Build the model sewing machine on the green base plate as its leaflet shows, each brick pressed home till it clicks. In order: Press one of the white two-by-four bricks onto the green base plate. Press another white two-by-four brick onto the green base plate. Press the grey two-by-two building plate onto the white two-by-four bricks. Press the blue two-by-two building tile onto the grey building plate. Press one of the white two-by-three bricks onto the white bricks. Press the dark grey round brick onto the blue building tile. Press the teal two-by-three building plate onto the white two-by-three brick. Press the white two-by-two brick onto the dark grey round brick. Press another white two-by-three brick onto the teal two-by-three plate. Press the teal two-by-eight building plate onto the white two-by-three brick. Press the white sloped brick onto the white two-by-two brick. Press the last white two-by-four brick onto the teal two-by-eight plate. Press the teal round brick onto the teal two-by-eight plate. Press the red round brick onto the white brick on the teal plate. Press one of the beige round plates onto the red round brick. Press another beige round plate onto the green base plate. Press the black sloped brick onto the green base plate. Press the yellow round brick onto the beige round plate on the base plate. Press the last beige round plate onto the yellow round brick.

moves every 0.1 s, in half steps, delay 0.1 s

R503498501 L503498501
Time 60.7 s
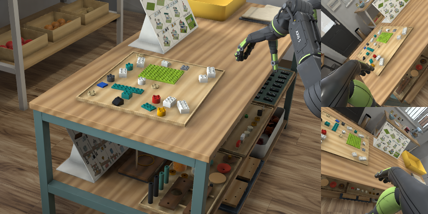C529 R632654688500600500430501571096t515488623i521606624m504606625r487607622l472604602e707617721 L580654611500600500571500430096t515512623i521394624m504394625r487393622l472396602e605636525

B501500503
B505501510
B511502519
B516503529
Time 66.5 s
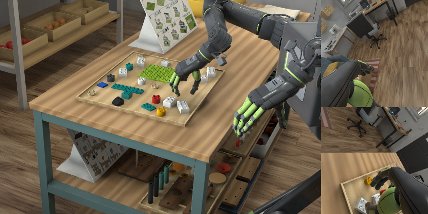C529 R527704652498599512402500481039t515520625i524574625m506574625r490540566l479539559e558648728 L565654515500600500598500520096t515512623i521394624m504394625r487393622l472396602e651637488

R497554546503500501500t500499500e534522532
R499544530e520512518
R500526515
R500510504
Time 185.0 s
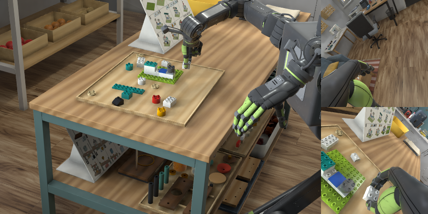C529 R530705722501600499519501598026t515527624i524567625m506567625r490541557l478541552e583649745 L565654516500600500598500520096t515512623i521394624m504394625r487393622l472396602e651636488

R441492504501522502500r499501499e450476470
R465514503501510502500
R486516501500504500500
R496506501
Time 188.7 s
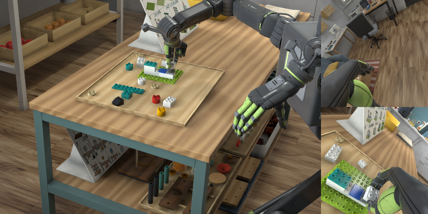C529 R517708723500600501535499594026t515527624i524567625m506567625r490543556l478542551e571646738 L565654516500600500598500520096t515512623i521394624m504394625r487393622l472396602e651636488

R502500499t502523493i499488497m500489496
R502498499t501508498i500496499m500496499
R500498500t500499500i500501500m500501500
Rt500497500i500503500m500503500
Rt500496500i500505500m500505500
Rt500493500i500507500m500507500r500498504l500498504
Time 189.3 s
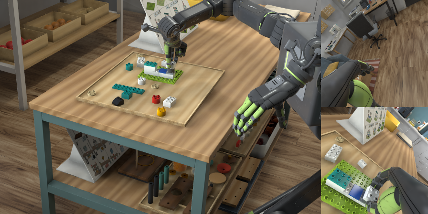C529 R517707723500600501535499594032t515523624i524570625m507571625r490543556l478542551e571646738 L565654515500600500598500520096t515512623i521394624m504394625r487393622l472396602e651636488

Rt500495500i500505500m500504500r500499504l500499503
Ri500502500r500498507l501498506
R502494499t500495500i500505500m500505500l501500503
R500472496t500492500i500508500m500508500r500500504l500500503
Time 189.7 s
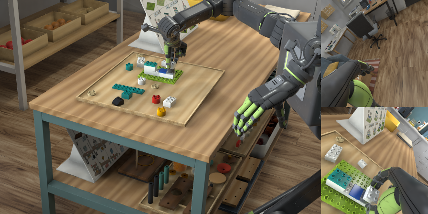C529 R517707723500600501535499594043t515518624i524576625m507576625r490541562l478540556e571646738 L565654515500600500598500520096t515512623i521394624m504394625r487393622l472396602e651636488

R499450487498502501500r500500502l500500502
R500456455500504500500r500500502e480470482
R499476421500506500500e458462463
R497496405500508500500r500500502l501500501e449460451
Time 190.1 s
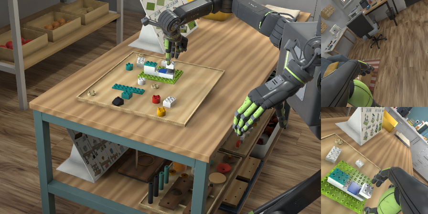C529 R517699714499600501537500593057t515511624i524583625m507583625r490541565l478540558e566640734 L565654516500600500598500520096t515512623i521394624m504394625r487393622l472396602e651636488

R498512402499508498500e443468441
R497518405499508498500e444484440
R498520406497508499500l500499501e449494441
R499518404498508501500e449486430
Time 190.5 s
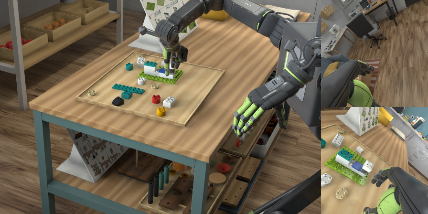C529 R516703692500600501543499590057t515511624i524583625m507583625r490541566l479539559e554636720 L565654515500600500598500520096t515512623i521394624m504394625r487393622l472396602e651636488

R499518404498508501500e451488425
R499522410498508501500e458500431
R499530421497506499500e465510438
R499534447
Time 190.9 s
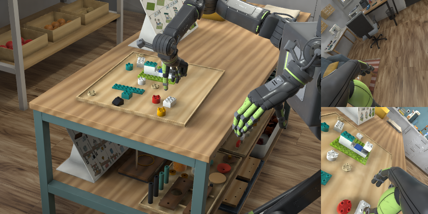C529 R515708672500600501548499587057t515511624i524583625m507583625r490541566l478539560e544635704 L565654515500600500598500520096t515512623i521394624m504394625r487393622l472396602e651636488

R501536474498502501500
R502524493
R502506499
hold
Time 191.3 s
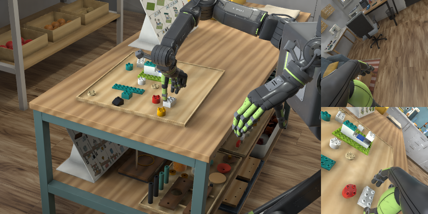C529 R515713668500600500549500587057t515511624i524583625m507583625r490541566l478539560e542638701 L565654515500600500598500520096t515512623i521394624m504394625r487393622l472396602e651636488

hold
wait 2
R501498504
R502498506
hold
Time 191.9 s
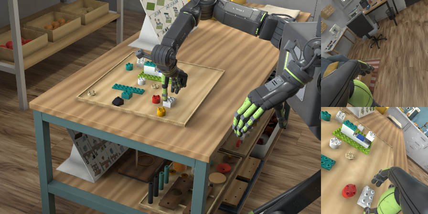C529 R515713668500600500549500587057t515511624i524583625m507583625r490541566l478539560e542638701 L565654515500600500598500520096t515512623i521394624m504394625r487393622l472396602e651636488

hold
hold
R500506500
R499514498
R500520500
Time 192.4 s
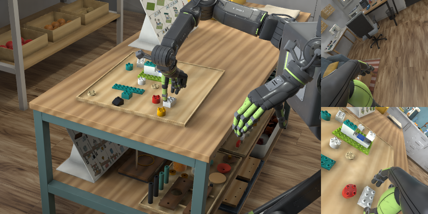C529 R515714668500600500549500587057t515511624i524583625m507583625r490541566l478539560e542638701 L565654515500600500598500520096t515512623i521394624m504394625r487393622l472396602e651636488

R501522502
R501522502
R503518501
hold
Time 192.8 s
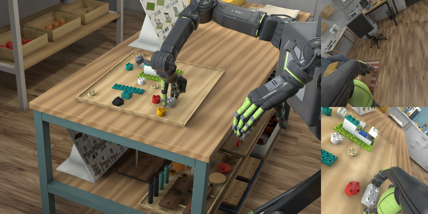C529 R515719668500600500549500587057t515511624i524583625m507583625r490541566l478539560e541641700 L565654515500600500598500520096t515512623i521394624m504394625r487393622l472396602e651636488

R501500502
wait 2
Rt500506500i500495500m500495500
hold
Ri500495500m500495500
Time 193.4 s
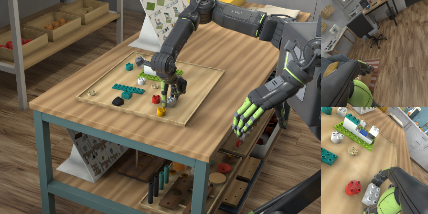C529 R515720668500600500549500587056t515511624i524582625m507582625r490541566l478539560e541642700 L565654515500600500598500520096t515512623i521394624m504394625r487393622l472396602e651636488

Rt500504500i500495500m500495500
Rt500504500i500495500m500495500
Rt500499500i500495500m500498500
Rt501511499i499496499m500496499r500500499l500501499
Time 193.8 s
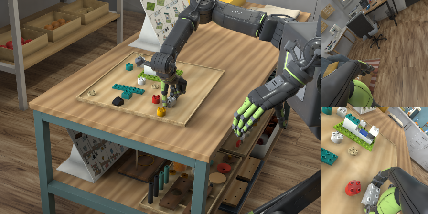C529 R515720668500600500549500587045t515516624i524576625m507576625r490541566l478539560e541642700 L565654515500600500598500520096t515512623i521394624m504394625r487393622l472396602e651636488

Rt502523495i499491498m499491497r500500497l501500497
Rt503533491i498487497m499486495
Rt502531492i498485497r500500497l501501497
R501494502t502531491i498483496m500484495r500500497l501501497
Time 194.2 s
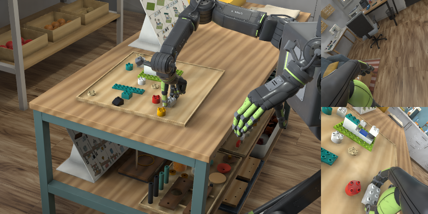C529 R515720668500600500549500587042t515518624i524575625m506575625r490541564l479539558e541642700 L565654515500600500598500520096t515512623i521394624m504394625r487393622l472396602e651636488

R499476509500496500500
R497458519500488500500r500500497l500500498
R492460533500478500500
R488470547500468500500r500501497l500500498
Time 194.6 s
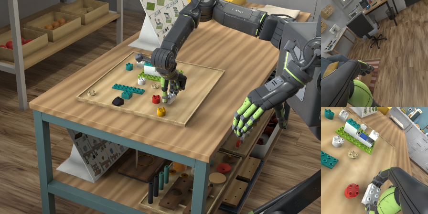C529 R514715669500600500546500589042t515518624i523575625m507575625r490540561l479540555e542639702 L565654515500600500598500520096t515512623i521394624m504394625r487393622l472396602e651636488

R488480552500464500500
R487484550500464500500
R486488546500464500500i499484497r500501498l500501499
R487490544501466502500
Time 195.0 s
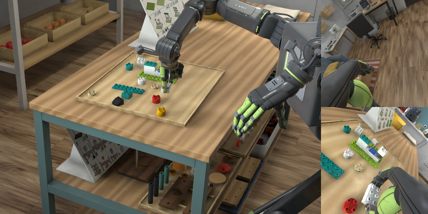C529 R511710681500600500518500598042t515518624i523575625m507575625r490541558l479540553e549635713 L565654515500600500598500520096t515512623i521394624m504394625r487393622l472396602e651636488

R489492543501466502500
R491492542500464500500r499501499l500501499
R490492540500464500500
R490492540500466500500e534494536
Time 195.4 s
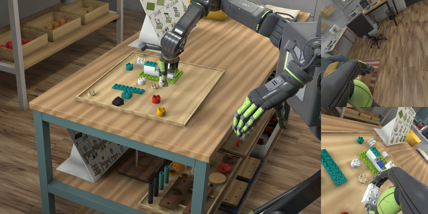C529 R509709689500600500494500600042t515518624i524575625m507575625r490542557l478541552e554635720 L565654515500600500598500520096t515512623i521394624m504394625r487393622l472396602e651636488

R489492539501466502500e537498539
R489490539501464502500e542514546
R489490539500464500500e545526549
R489492539500466500500e546530546
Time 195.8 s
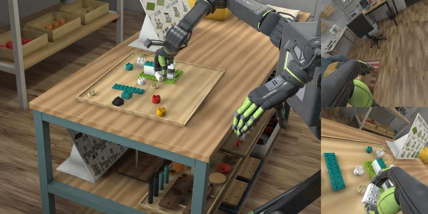C529 R506707698500600500467500594042t515518624i524575625m507575625r489543556l478542551e562636729 L565654515500600500598500520096t515512623i521394624m504394625r487393622l472396602e651636488

R489492539500466500500e546530542
R487492539500464500500
R488492541501464502500
R488490541501466502500
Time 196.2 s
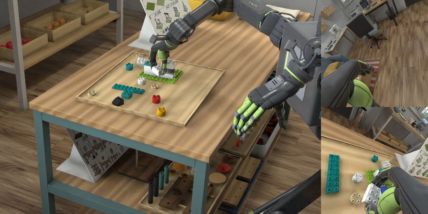C529 R503706707501600499443501582042t515518624i524575625m507575625r489543556l478542551e572642738 L565654515500600500598500520096t515512623i521394624m504394625r487393622l472396602e651636488

R488490541500466500500
R489492543500464500500
R488492546498464501500
R487490548498464501500
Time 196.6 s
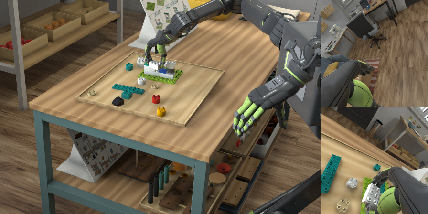C529 R501704716501600499423501564042t515518624i524575625m507575625r489543556l478542551e582646744 L565654515500600500598500520096t515512623i521394624m504394625r487393622l472396602e651636488

R485492551500466500500
R485494551501468502500
R486502542501476502500
R491510531500484500500
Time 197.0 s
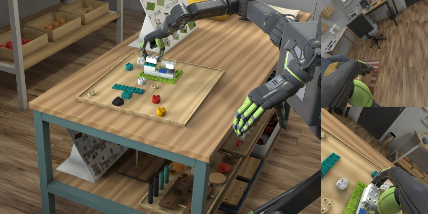C529 R497703729500600499408501539042t515518624i524575625m507575625r489543556l478542551e591651748 L565654516500600500598500520096t515512623i521394624m504394625r487393622l472396602e651636488

R495508515500492500500
R500502504
hold
hold
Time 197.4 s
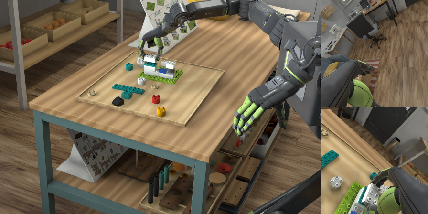C529 R496704732500600498406501534042t515518624i524575625m507575625r489543556l478542551e592651748 L565654516500600500598500520096t515512623i521394624m504394625r487393622l472396602e651636488

hold
hold
R499500496
hold
hold
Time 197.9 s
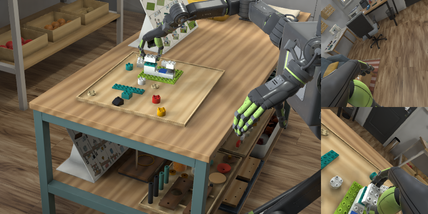C529 R496705731500600499406501534042t515518624i524575625m507575625r489543556l478542551e592651748 L565654516500600500598500520096t515512623i521394624m504394625r487393622l472396602e651636488

R501498497
hold
hold
R500500500500498500500
R498502501
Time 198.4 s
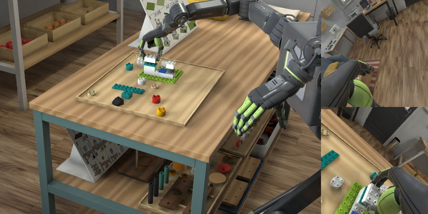C529 R496705731500600499406501534042t515518624i524575625m507575625r489543556l478542551e591651748 L565654516500600500598500520096t515512623i521394624m504394625r487393622l472396602e651636488

R500504500
R499506498
hold
R500500500498500501500
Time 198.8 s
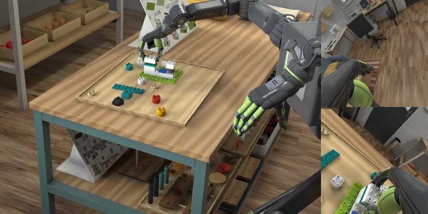C529 R496706731500600499406501534042t515518624i524575625m507575625r489543556l478542551e591651748 L565654516500600500598500520096t515512623i521394624m504394625r487393622l472396602e651636488

hold
hold
R500500500
R500502500
